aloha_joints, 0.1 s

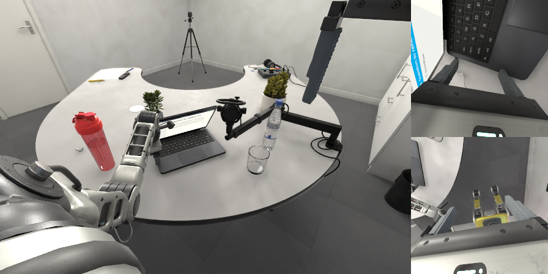R joints 132 9 -91 85 -49 98 -101, 337 24 484, 0 1 -100, 0 -100 -1, 110. L joints 22 25 32 69 0 -85 -63, 418 592 41, 14 28 -95, -40 -86 -31, 91. Torso joints 434. Camera 104 50 571, 61 51 -61, 64 -77 0
[0.390, 0.444, 0.559, 1.197, 0.004, -1.482, -1.105, 0.83, 2.304, 0.149, -1.592, 1.481, -0.852, 1.714, -1.764, 1.00, 0.434]

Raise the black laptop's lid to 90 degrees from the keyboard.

[0.454, 0.478, 0.555, 1.046, 0.019, -1.468, -1.123, 0.85, 2.301, 0.129, -1.595, 1.453, -0.854, 1.721, -1.773, 1.00, 0.434]
